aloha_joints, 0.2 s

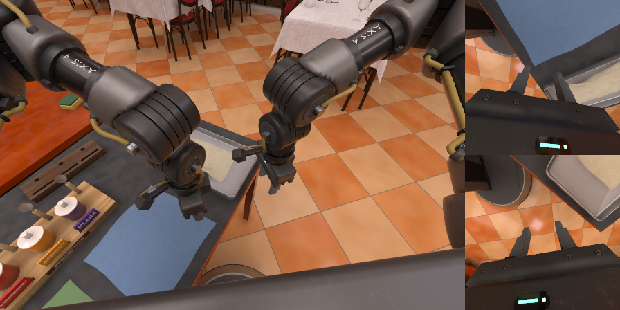R joints 112 17 -114 135 -64 4 101, 373 -138 122, 0 0 -100, 97 23 0, 49. L joints 107 3 -104 135 -69 3 -37, 325 59 122, 0 0 -100, 97 22 0, 49. Torso joints 658. Base. Head -7 53. Camera 124 -10 586, 60 -7 -80, -12 -99 0
[1.874, 0.057, -1.810, 2.356, -1.201, 0.060, -0.641, 0.44, 1.952, 0.296, -1.984, 2.348, -1.114, 0.061, 1.762, 0.45, 0.658, 0.000, 0.000, 0.000, -0.121, 0.919]

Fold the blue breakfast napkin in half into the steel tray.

[1.873, 0.060, -1.811, 2.358, -1.201, 0.059, -0.642, 0.44, 1.952, 0.292, -1.983, 2.346, -1.114, 0.063, 1.763, 0.45, 0.658, 0.000, 0.000, 0.041, -0.122, 0.919]
